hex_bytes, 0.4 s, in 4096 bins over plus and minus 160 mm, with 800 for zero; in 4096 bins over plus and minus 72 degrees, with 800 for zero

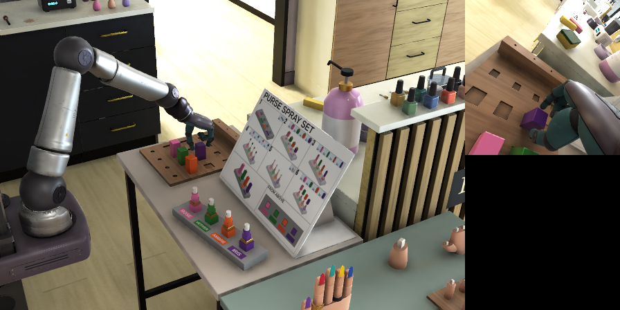R -100 972 1691, 0 100 0, 90 0 44, 24, tips 15 20 125, 15 74 125, 7 43 74, -10 40 66, -21 39 59. Base. Camera 1033, 0 51 86, 100 -1 0

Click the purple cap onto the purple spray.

800800800800800800E157FF873801802796801800800800800800800800800800800800800
